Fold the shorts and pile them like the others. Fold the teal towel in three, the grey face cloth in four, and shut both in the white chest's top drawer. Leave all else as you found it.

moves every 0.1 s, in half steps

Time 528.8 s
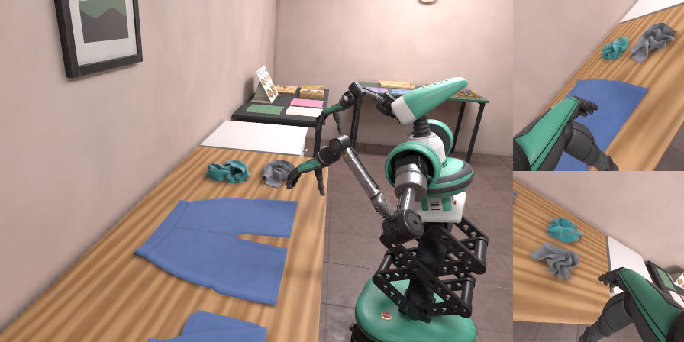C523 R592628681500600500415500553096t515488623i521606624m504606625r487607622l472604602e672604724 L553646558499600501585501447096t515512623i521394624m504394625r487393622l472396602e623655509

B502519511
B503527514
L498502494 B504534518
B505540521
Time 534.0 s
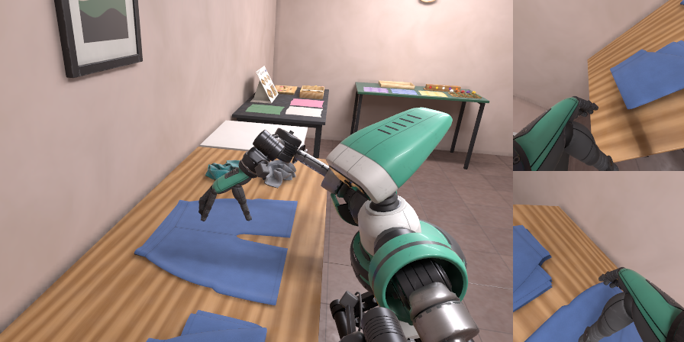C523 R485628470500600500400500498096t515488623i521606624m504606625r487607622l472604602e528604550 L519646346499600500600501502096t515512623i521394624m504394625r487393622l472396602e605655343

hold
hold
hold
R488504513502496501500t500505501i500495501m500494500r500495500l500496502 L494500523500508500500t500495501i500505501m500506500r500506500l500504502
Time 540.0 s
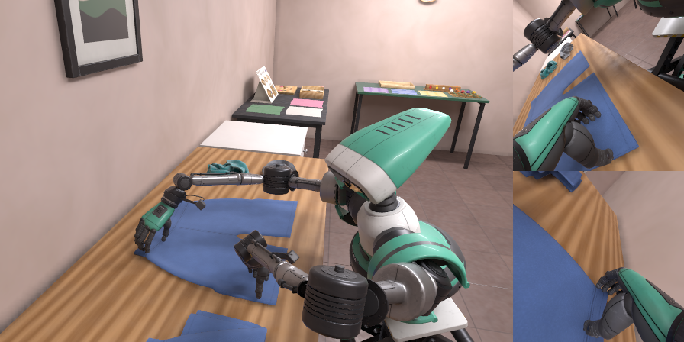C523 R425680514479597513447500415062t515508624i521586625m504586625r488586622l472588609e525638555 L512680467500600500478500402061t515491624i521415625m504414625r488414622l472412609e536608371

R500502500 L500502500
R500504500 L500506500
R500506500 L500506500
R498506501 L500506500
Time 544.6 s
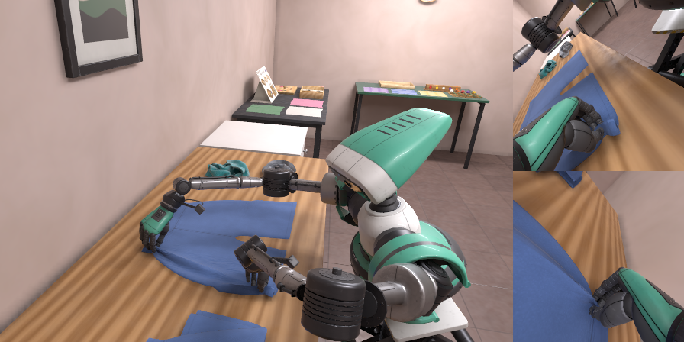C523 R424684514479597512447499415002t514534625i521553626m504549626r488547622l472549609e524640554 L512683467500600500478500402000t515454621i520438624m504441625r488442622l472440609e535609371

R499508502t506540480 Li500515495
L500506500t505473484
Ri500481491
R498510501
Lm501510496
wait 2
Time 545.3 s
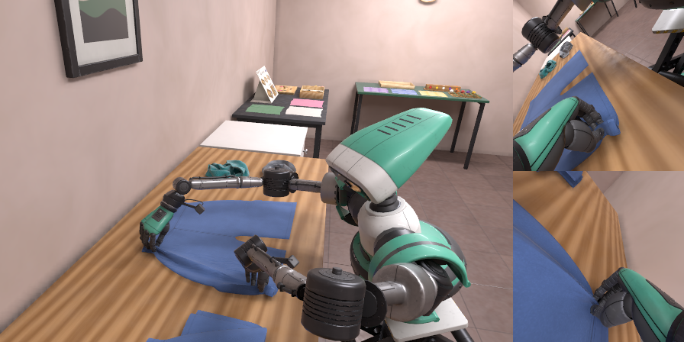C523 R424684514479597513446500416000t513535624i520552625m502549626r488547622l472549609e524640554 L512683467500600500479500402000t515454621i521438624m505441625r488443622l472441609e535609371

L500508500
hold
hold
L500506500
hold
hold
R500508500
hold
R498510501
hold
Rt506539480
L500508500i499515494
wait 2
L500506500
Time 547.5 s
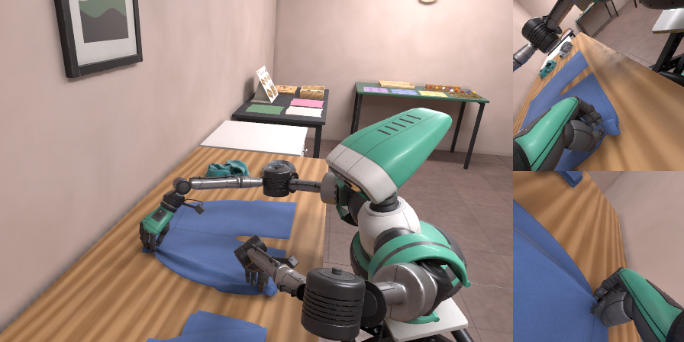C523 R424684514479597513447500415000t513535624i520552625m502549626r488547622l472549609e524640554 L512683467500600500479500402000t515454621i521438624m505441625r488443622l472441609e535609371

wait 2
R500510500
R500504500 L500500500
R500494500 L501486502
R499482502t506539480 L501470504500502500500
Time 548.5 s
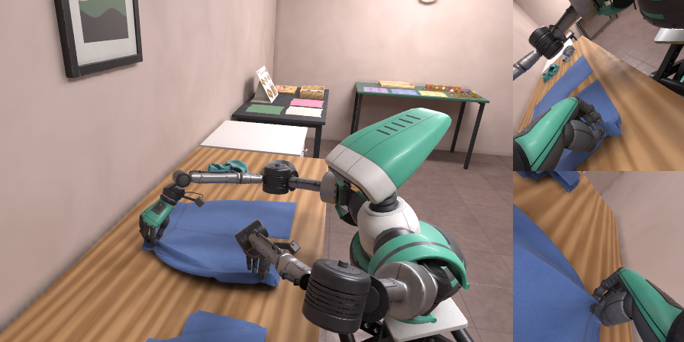C523 R424678515480597513446500416000t515536624i522553625m502549626r488547622l472549609e524637554 L513674469500600500478500403000t515454621i521438624m505441625r488442622l472441609e537605372

R500472506495502503500 L504462518e496498507
R502474509493502504500 L505462522e493500511
R504474509493502504500 L506462526e492496514
R504476509493502504500 L507464529e492488521
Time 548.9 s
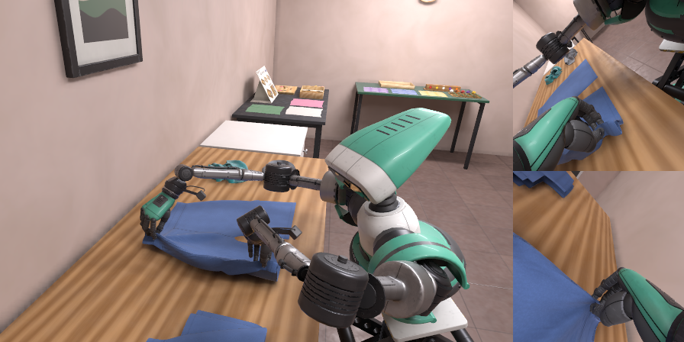C523 R424672516478597509445496417000t516537624i522553625m502549626r488547622l472549609e525636557 L513666473500600500478500403000t515453621i521438624m505441625r488442622l472441609e536604374

R503476511495502505500 L508466533e481518516
R505482514495502505500e505498512 L510472532e462578511
R505484514493502504500e511500520 L503484519e462602502
R501488511 L497494505500498500500e479568503
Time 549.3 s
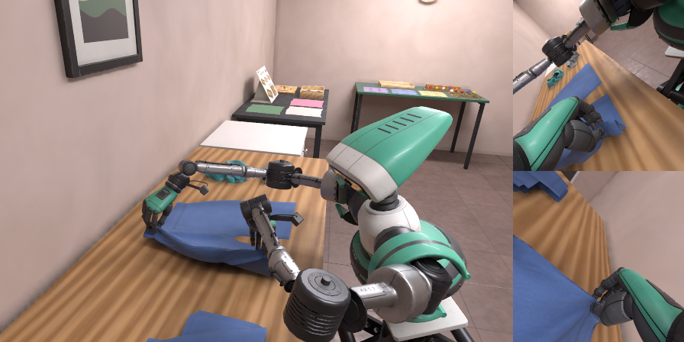C523 R425668519474597505444489418000t516537624i522553625m502549626r488547622l472549609e528636560 L515660479500600500477500403000t515453621i521438624m505441625r488442622l472441609e530615376

hold
hold
hold
hold
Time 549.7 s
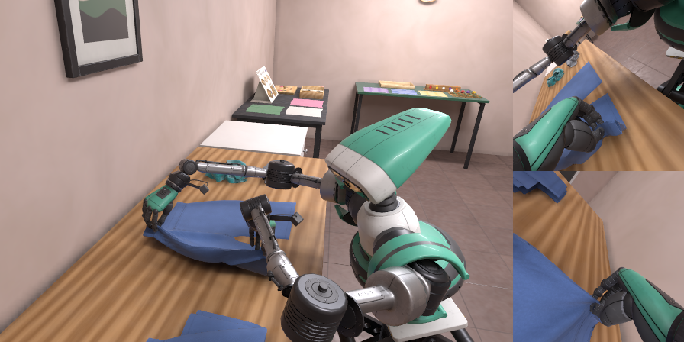C523 R425667519474597505444489418000t516537624i522553625m502549626r488547622l472549609e528636561 L515660479500600500478500403000t515453621i521438624m505441625r488442622l472441609e529618376

R502500501
hold
hold
L502498501
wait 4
E494500
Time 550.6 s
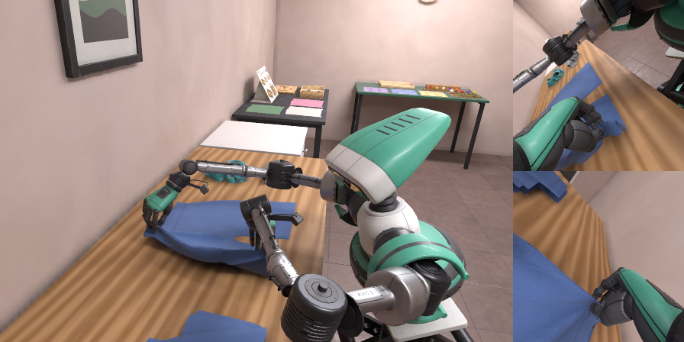C523 R425668519474597505444489418000t516537624i522553625m502549626r488547622l472549609e528636561 L515660479500600500478500403000t515453621i521438624m505441625r488442622l472441609e529618376

E471501
E440503
E414505
E406506
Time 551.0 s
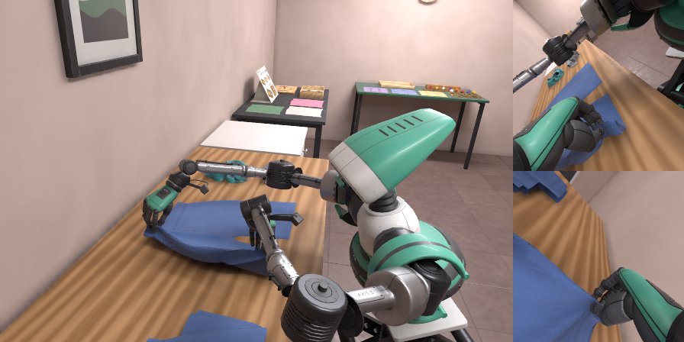C523 R425668519474597505444489418000t516537624i522553625m502549626r488547622l472549609e528636561 L515660479500600500478500403000t515453621i521438624m505441625r488442622l472441609e529618376

E423505
hold
hold
hold
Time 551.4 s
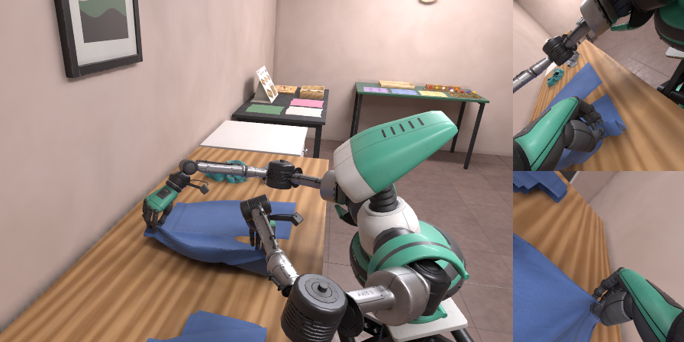C523 R425668519474597505444489418000t516537624i522553625m502549626r488547622l472549609e528636561 L515660479500600500478500403000t515453621i521438624m505441625r488442622l472441609e529618376

hold
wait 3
B500499500
B498495502
B496489505
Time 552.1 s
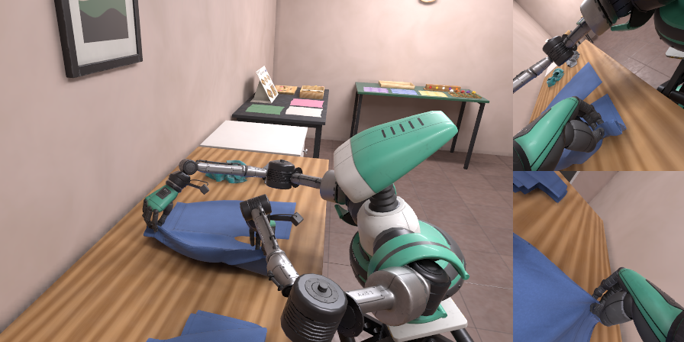C523 R425668520474597505444489418000t516537624i522553625m502549626r488547622l472549609e528636562 L515660479500600500478500402000t515453621i521438624m505441625r488442622l472441609e530618376

B494482508
B492476509
B490469512
R500500502 B488464514
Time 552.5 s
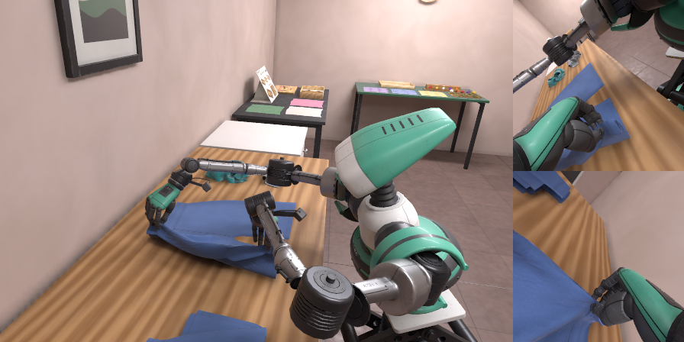C523 R427668524474597504446489416000t516537624i522553626m502549626r488547622l472549609e529636569 L517660486500600500480500402000t515453621i521438624m505441625r488442622l472441609e535618383

B486459517
B485454518
B484450520
B483446521
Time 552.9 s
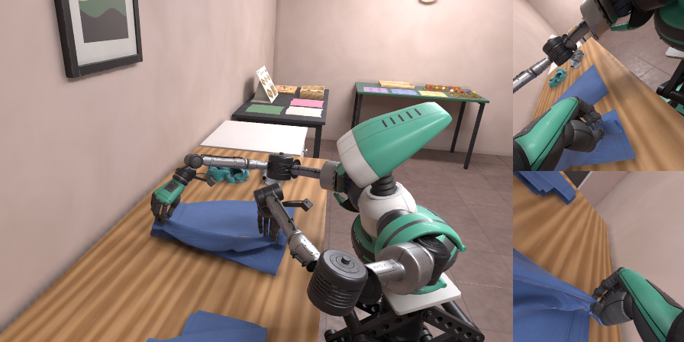C523 R430667532474597503450489414000t516537624i522553626m502549626r488547622l472549609e529636582 L522660499500600500485500401000t515453621i521438624m505441625r488442622l472441609e544618398

B481443523
B481441524
B480440524
B480439524
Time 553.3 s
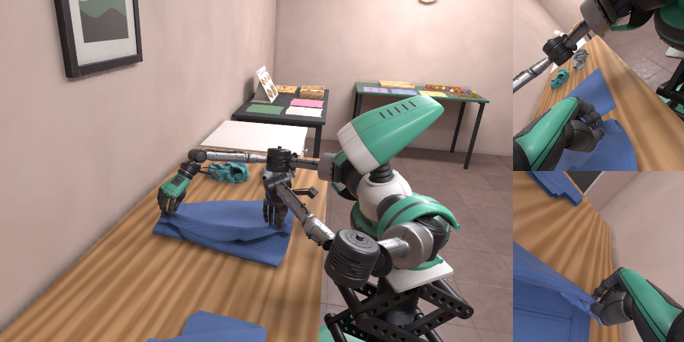C523 R432667542474597501455489411000t516537624i522553626m502549626r488547622l472549609e528636600 L526660515500600500491500400000t515453621i521438624m505441625r488442622l472441609e556618417

B480438524
B481439524
B481441524
B482443523
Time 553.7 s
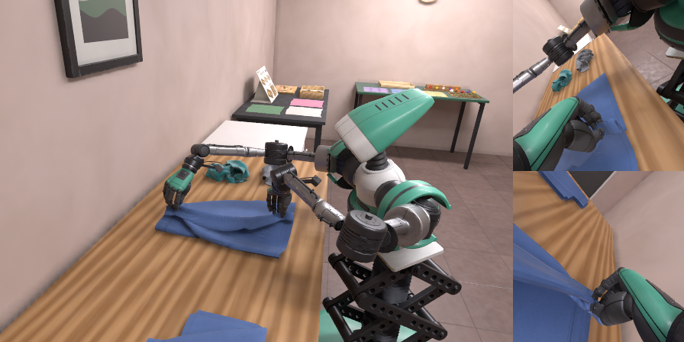C523 R435668555474597499462489408000t516537624i522553626m502549626r488547622l472549609e527636619 L530660534500600500498500400000t515453621i521438624m505441625r488442622l472441609e567618438

B483446522
B484449520
B484453519
B486458517
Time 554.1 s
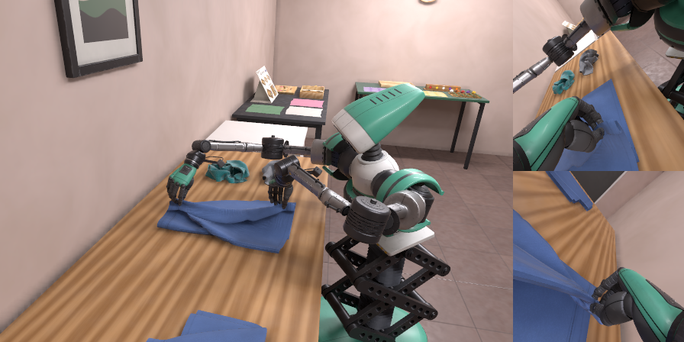C523 R436668567474597498468489406000t516538624i522553626m502549626r488547622l472549609e524636635 L533660552500600500504500400000t515453621i521438624m505441625r488442622l472441609e574618456

B488463515
B490469512
B491475510
B493481507
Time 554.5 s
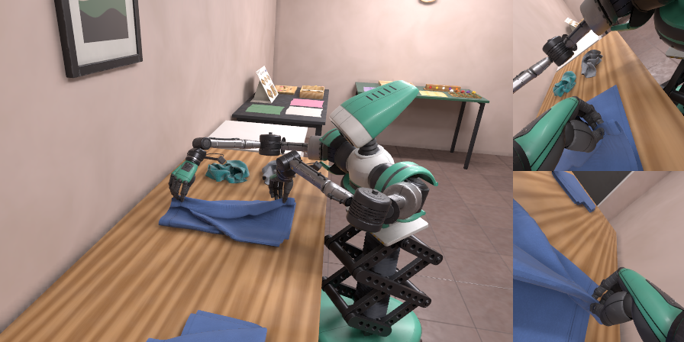C523 R436668574474597497471489405000t516538624i522553626m502549626r488547622l472549609e522636644 L534660562500600500508500400000t515453621i521438624m505441625r488442622l472441609e579618468

B495487505
hold
hold
hold
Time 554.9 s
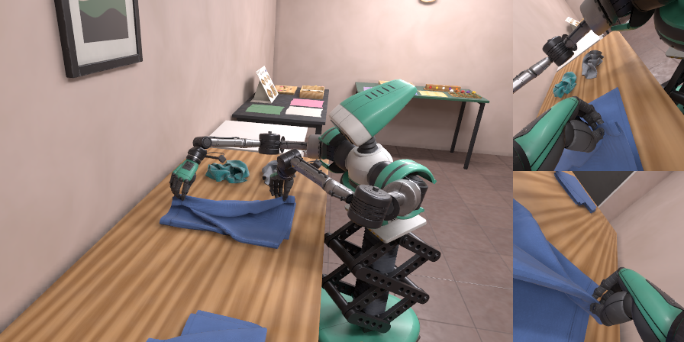C523 R437668576474597496472489405000t516538624i522553626m502549626r488547622l472549609e522636647 L534660565500600500509500400000t515453621i521438624m505441625r488442622l472441609e580618471

hold
hold
hold
hold
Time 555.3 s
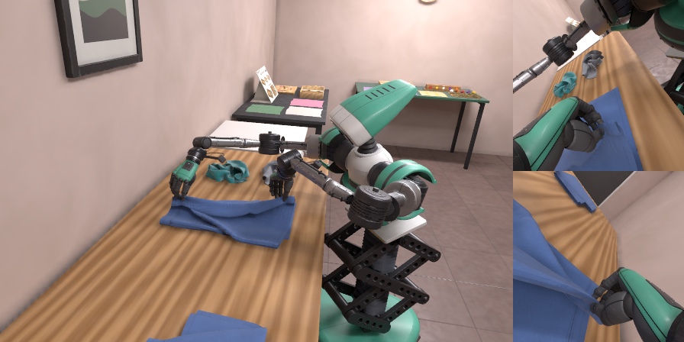C523 R437668575474597496472489405000t516538624i522553626m502549626r488547622l472549609e522636647 L534660565500600500509500400000t515453621i521438624m505441625r488442622l472441609e580618471

hold
hold
hold
hold
R501508508490500503500 L502514500e502494500
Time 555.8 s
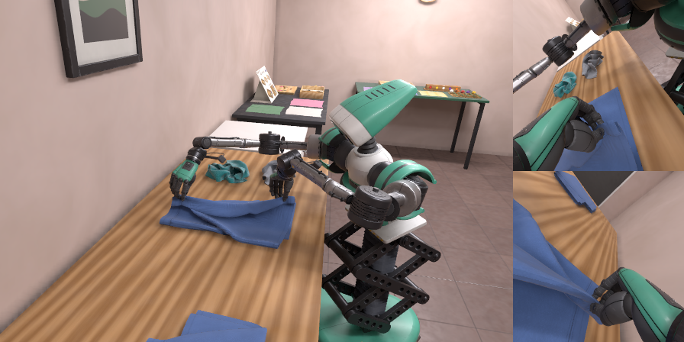C523 R437668575474597497472489405000t516538624i522553626m502549626r488547622l472549609e522636647 L534660565500600500509500400000t515453621i521438624m505441625r488442622l472441609e580618471

R500516514481502505500 L502532500e504490499
R499524522475504508500 L500540500e502488502
R501522520475502508500 L500540500e500500500
R501522520475502508500 L500540500
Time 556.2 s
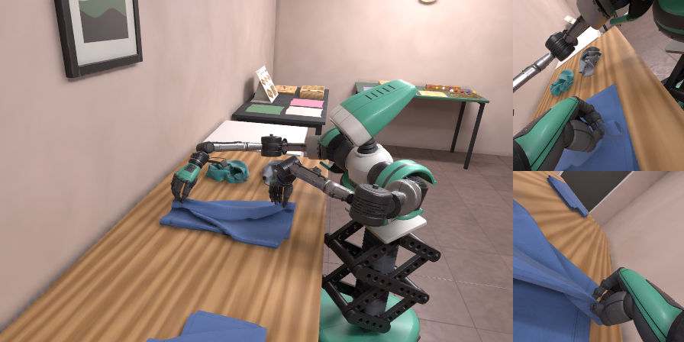C523 R436672578469594483472474408000t516538624i522554626m502549626r488547622l472549609e525642655 L534667565500600500509500400000t515453621i521438624m505441625r488442622l472441609e580617471

R500520516477502507500 L502538500
R498514512485502506500 L502524500
L502510500
hold
